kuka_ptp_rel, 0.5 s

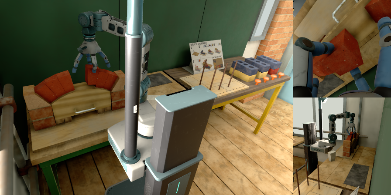R joints 5 -43 -9 99 -1 89 39, 449 162 306, 1 0 -100, 100 -1 1, 49, tips 0 -34 156, 99 0 155, 0 34 156, -97 0 155. Torso joints 575. Base. Camera -562 425 783, 71 -45 -55, -50 -86 7

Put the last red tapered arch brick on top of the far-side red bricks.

PTP_REL {A1 -0.18, A2 -0.70, A3 0.30, A4 3.20, A5 1.19, A6 -3.48, A7 -0.31}
GRIP(34.7)
SET_thumb({thumb_x 0.0, thumb_y -0.6, thumb_z 0.9})
SET_middle({middle_x 0.0, middle_y -1.3, middle_z -1.3})
